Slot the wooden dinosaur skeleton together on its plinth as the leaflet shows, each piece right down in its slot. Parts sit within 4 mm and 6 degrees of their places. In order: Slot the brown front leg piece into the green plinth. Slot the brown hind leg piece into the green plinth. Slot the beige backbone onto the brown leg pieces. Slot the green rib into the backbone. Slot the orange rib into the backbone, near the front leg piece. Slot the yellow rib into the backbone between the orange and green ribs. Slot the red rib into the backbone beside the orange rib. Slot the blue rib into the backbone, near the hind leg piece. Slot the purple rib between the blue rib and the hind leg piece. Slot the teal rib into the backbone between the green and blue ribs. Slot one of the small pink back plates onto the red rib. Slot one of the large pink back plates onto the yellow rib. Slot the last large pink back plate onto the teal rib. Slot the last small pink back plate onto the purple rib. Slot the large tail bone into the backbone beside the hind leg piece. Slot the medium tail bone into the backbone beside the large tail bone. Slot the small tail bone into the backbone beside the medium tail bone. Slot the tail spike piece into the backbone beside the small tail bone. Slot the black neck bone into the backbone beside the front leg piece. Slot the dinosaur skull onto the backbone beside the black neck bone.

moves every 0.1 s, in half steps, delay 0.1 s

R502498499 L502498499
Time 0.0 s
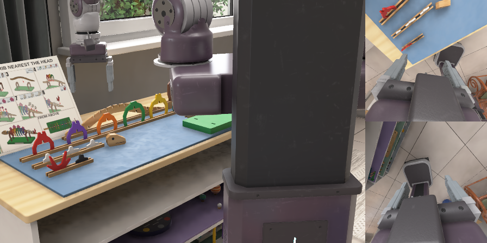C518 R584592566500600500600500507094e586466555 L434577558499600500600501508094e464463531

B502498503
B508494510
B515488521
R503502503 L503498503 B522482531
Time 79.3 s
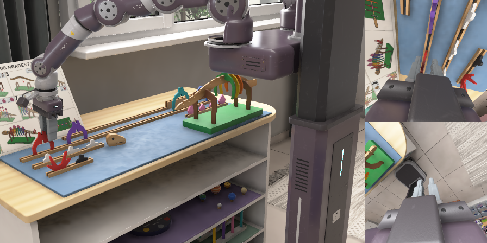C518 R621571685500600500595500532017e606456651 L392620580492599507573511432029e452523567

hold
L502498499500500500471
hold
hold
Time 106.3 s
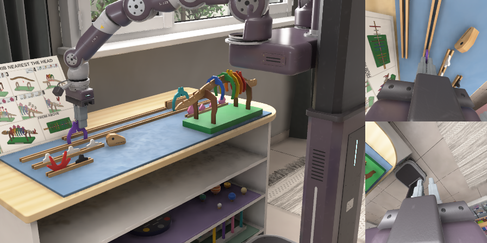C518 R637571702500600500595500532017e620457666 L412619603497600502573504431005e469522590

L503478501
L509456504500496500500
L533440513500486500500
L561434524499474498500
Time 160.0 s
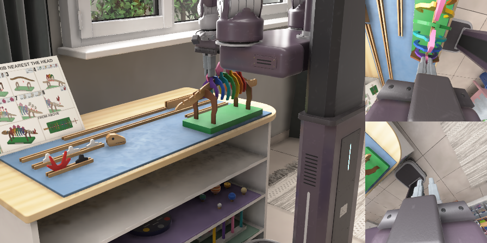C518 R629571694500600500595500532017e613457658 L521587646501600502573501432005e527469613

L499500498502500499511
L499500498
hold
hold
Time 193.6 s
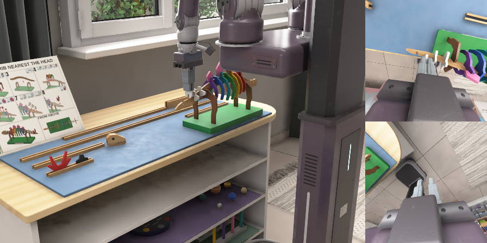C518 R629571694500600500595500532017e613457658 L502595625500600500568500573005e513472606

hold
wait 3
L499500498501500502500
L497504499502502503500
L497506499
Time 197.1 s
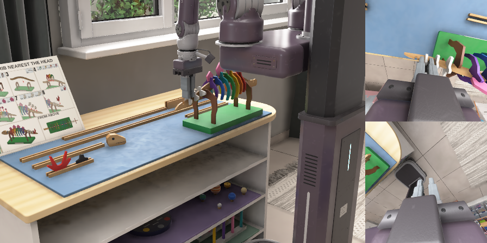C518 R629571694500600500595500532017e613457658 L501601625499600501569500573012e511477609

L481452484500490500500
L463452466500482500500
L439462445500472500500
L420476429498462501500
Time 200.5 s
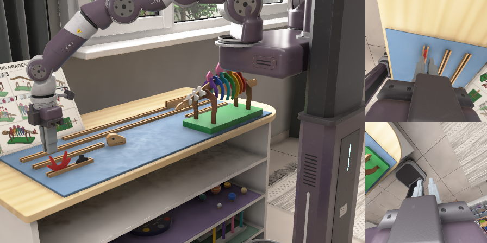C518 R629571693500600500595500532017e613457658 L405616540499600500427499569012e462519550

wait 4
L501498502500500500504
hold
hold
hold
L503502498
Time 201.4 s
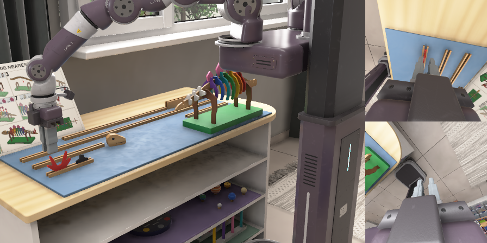C518 R629571693500600500595500532017e613457658 L405616540499600500427499569016e462519550

L505508497498498501500
L505516497
L503524498
L502528499
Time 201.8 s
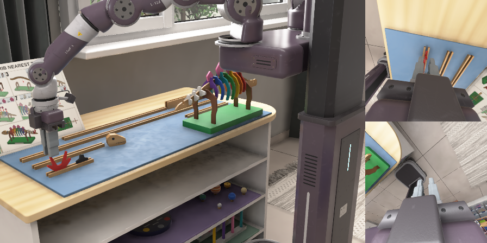C518 R629571693500600500595500532017e613457658 L406619539499600499427500568016e462521550

L502528499
L502522499
L500512500
L501506502
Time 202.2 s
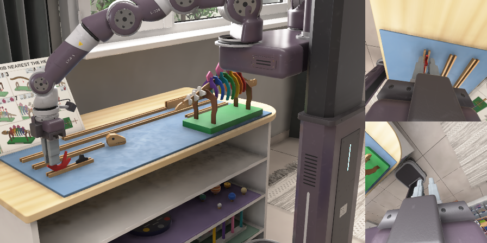C518 R629571693500600500595500532017e613457658 L406625539499600499427500568016e462527550

hold
hold
hold
L502498499500500500484
hold
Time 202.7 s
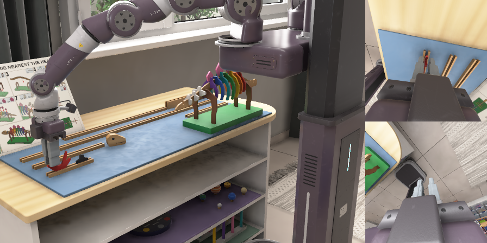C518 R629571693500600500595500532017e613457658 L406625539499600499427500568016e462528550

hold
hold
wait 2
L504478502
L509458507500502500500
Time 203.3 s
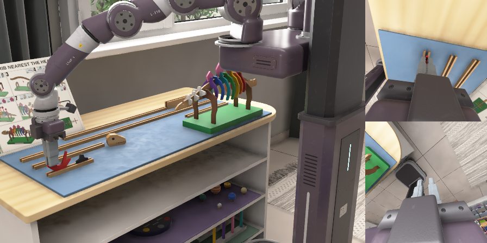C518 R629571693500600500595500532017e613457658 L406625539499600499427500568005e462528550

L526444524500514500500
L548440546500524500500
L569440564499534498500
L580444575501540497500
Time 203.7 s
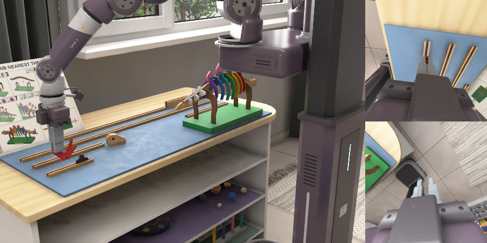C518 R629571693500600500595500532017e613457658 L411615544498600499434499575005e463511553

L586448581501544497500
L589454582501544497500
L589460582502544496500
L588462585501546495500
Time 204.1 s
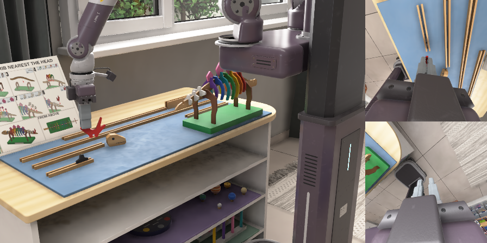C518 R629571694500600500595500532017e613457658 L429604562497600499460500592005e471491563

L588464585501546497500
L590466584501546497500
L591468585501546497500
L591472585501546497500
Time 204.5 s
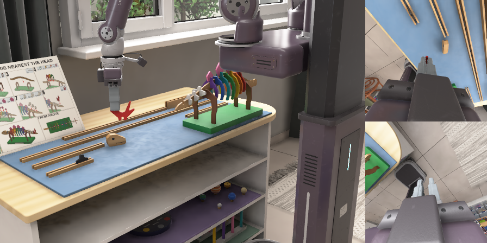C518 R629571694500600500595500532017e613457658 L448597580498600499494501600005e482478575

L591474585502548496500
L588476585502548496500
L590480584501546497500
L591484585501546497500
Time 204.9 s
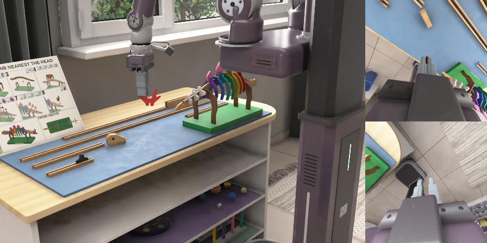C518 R629571694500600500595500532017e613457658 L468591599499600499529501596005e494471587

L586490581502546496500
L579498574502542496500
L564510560502534496500
L547518544501524497500
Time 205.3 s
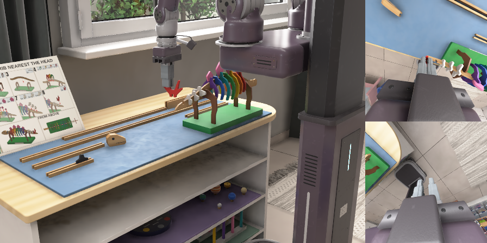C518 R629571694500600500595500532017e613457658 L486589617499600499559501581005e506468598

L527520526502514499500
L511520510
hold
hold
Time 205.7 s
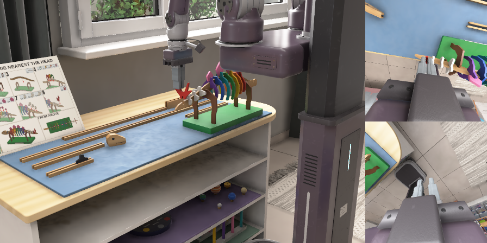C518 R629571694500600500595500532017e613457658 L493593624500600500568501573005e508471604

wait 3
L499500498
hold
L498500497
hold
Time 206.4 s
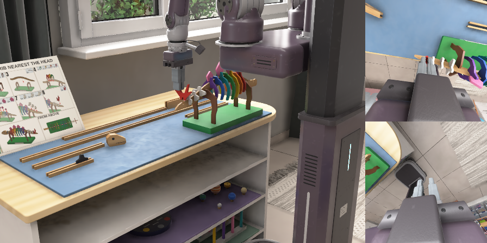C518 R629571694500600500595500532017e613457658 L493594624500600500568500573005e508472604

hold
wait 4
L499500498
L499504498
L499506498
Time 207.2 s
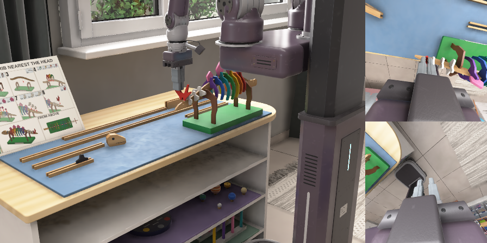C518 R629571694500600500595500532017e613457658 L493594623500600500568500573005e508472604

L499506498
L501506497
L501508497
L501508497
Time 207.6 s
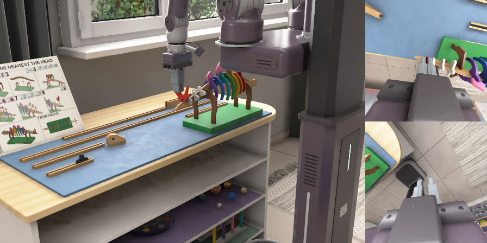C518 R629571694500600500595500532017e613457658 L493596623500600500568500573005e507473605

L499508498
L499508498
L501508497
hold
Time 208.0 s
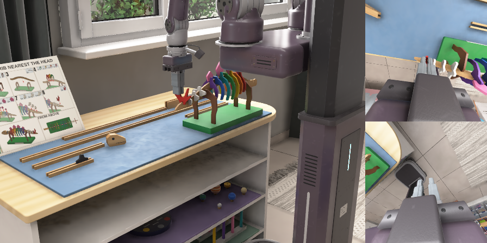C518 R629571694500600500595500532017e613457658 L493598623500600500568500573005e506475605

L500502500
hold
hold
hold
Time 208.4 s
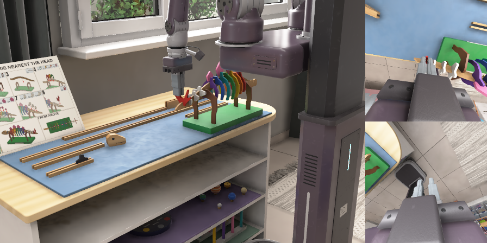C518 R629571694500600500595500532017e613457658 L493599624500600500568500573005e506476606

L501500497
L501502497
L501506497
L499506498
L499504498
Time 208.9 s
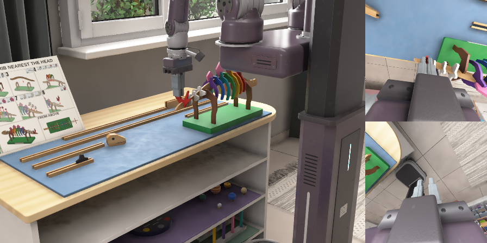C518 R629571694500600500595500532017e613457658 L493600623500600500568500573005e506476606

hold
hold
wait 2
L501500497500502500515
L501500497500502500511
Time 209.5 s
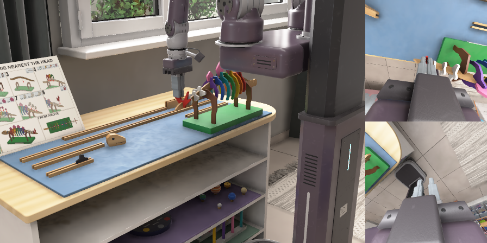C518 R629571694500600500595500532017e613457658 L493600623500600500568500573005e506477607

hold
L500498500
L500494500
L499476498
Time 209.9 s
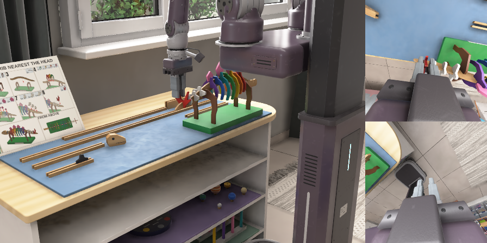C518 R629571694500600500595500532017e613457658 L493600623500600500569500572016e506477607

L498458497502498499500
L492454491503494501500
L481458481500488500500
L456472458500472500500
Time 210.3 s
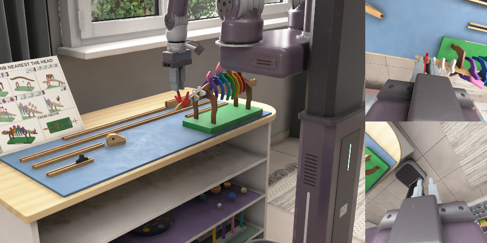C518 R629571694500600500595500532017e613457658 L492593623500600501567500574016e508471602

L432488438500458500500
L419504423498448501500
L412516415498442501500
L409524415498442501500
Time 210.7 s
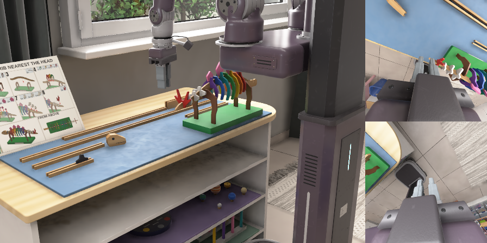C518 R629571694500600500595500532017e613457658 L479589610500600501544499590016e501468593

L409528415498442501500
L412532415498442501500
L412536415498444501500
L412540415497444502500
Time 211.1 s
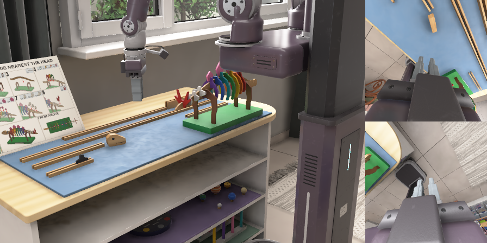C518 R629571694500600500595500532017e613457658 L459595592500600501501499600016e486475582

L413544417497444502500
L414546419498444504500
L417550419498446504500
L422552425499450503500
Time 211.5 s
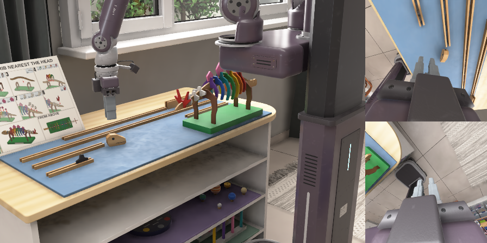C518 R629571694500600500595500532017e613457658 L440605574500600501459500591016e474487570

L430554434499456503500
L446552449497466502500
L463546462497474502500
L479536477499484503500
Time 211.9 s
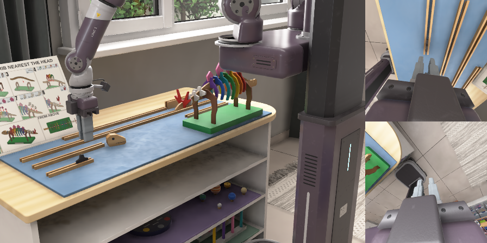C518 R629571693500600500595500532017e613457658 L425616560501600500432500573016e466504561

L492524491
L497510499
L500502500
hold
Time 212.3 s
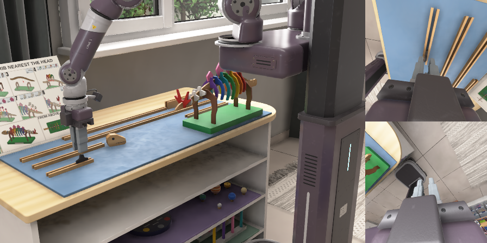C518 R629571693500600500595500532017e613457658 L422622557500600500427500568016e464510559

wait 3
L503498501
hold
L503498501
hold
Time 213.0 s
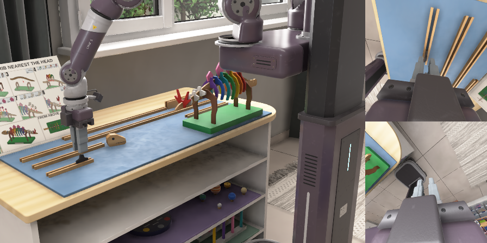C518 R629571693500600500595500532017e613457658 L422622557499600500427500568016e464510560

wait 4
L502510499498498501500
L502522499
L502522499
L500514500
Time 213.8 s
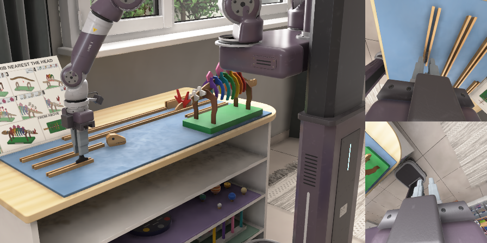C518 R629571693500600500595500532017e613457658 L422625557499600499427500568016e464512560

hold
hold
hold
hold
L502498499500500500484
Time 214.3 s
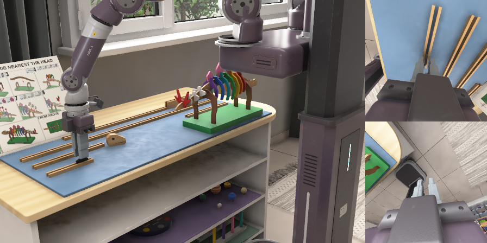C518 R629571693500600500595500532017e613457658 L422627557499600499427500568016e464514560

hold
hold
hold
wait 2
L504480502
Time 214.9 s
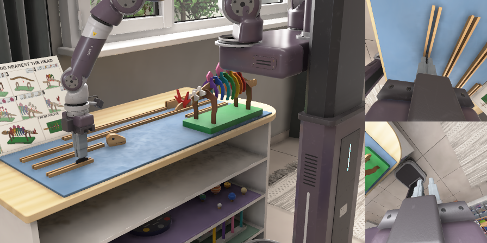C518 R629571693500600500595500532017e613457658 L422627557499600499427500568005e464514560

L509458507500502500500
L525444522500508500500
L545440540500514500500
L563436558499520498500
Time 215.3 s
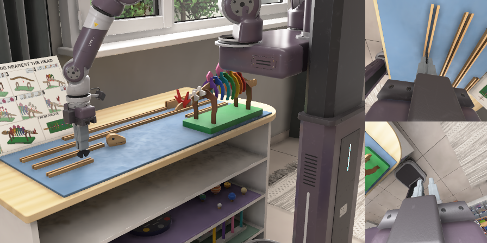C518 R629571693500600500595500532017e613457658 L424620559498600499428499570005e466506561

L577434570501526497500
L583436576501526497500
L584438578501526497500
L584442578502528496500
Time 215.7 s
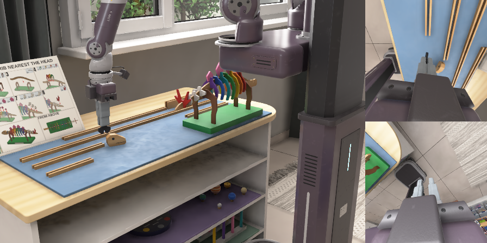C518 R629571694500600500595500532017e613457658 L440606574498600499442500581005e474488571

L584446578502528496500e563442546
L587448579501528497500e567446546
L588448580501528497500e570450542
L588450580501530497500
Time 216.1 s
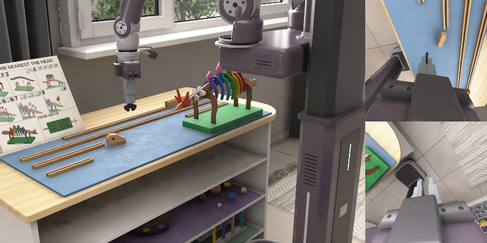C518 R629571694500600500595500532017e613457658 L458594591498600499460500592005e488474582

L588454580502530496500
L586456581502528496500
L588458580502528496500
L589460582501530497500
